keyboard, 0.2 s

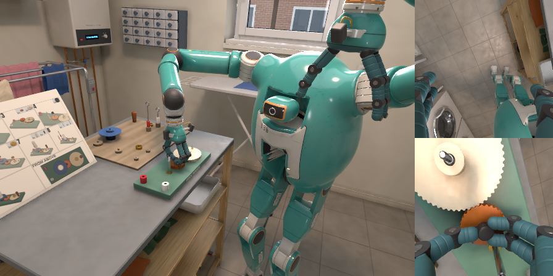R -89 498 847, 4 100 -5, 72 -6 -69, 9, tips 0 -14 127, 12 13 131, -12 11 130. L 250 134 483, 0 100 0, -65 0 76, 126, tips 0 75 145, 12 -74 147, -12 -74 147. Base. Camera 540, 2 42 91, 100 -5 0

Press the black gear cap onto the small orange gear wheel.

R> f1 x9 thumb 0 -2 1 index 0 2 2 middle 0 2 2
